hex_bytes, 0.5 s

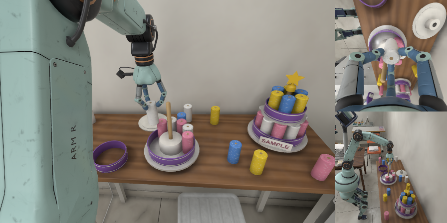R -84 332 565, 0 100 -1, 60 0 80, 36, tips 0 -26 146, 23 13 146, -22 13 146. Base. Camera 559, -4 55 84, 100 7 0

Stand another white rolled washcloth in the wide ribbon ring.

7E37DD93380E873790DA0800800800800800800800800800800800800
